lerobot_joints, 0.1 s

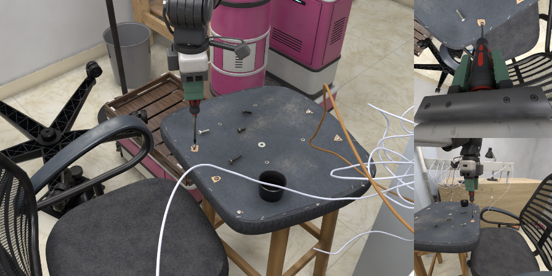R joints -37 98 114 114 0 -98 -109, 549 457 843, 0 0 -100, 56 83 0, 30. Camera 1015 1031 1399, -48 -55 -69, -75 67 -1
{"j1.pos": -36.9, "j2.pos": 98.0, "j3.pos": 114.3, "j4.pos": 114.2, "j5.pos": -0.2, "j6.pos": -98.1, "j7.pos": -108.8, "grip.pos": 32}

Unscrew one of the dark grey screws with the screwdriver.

{"j1.pos": -36.8, "j2.pos": 98.1, "j3.pos": 114.9, "j4.pos": 114.8, "j5.pos": -0.2, "j6.pos": -98.2, "j7.pos": -77.9, "grip.pos": 0}
